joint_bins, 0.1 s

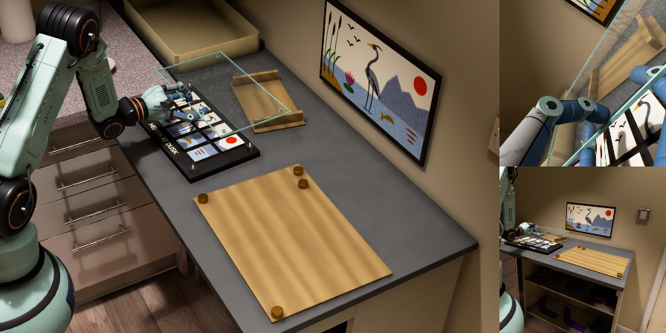R joints -47 42 119 -144 81 -13, 503 365 135, 98 20 -1, -1 -1 -100, 75, tips 0 21 123, 45 36 146, -46 37 146. Torso joints 286. Base. Camera 72 -1130 1171, 28 71 -64, 93 -37 0

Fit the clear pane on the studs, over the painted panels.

123 126 138 132 135 132 108 128 128 128 128 128 128 128 128 128 128 128 128 128
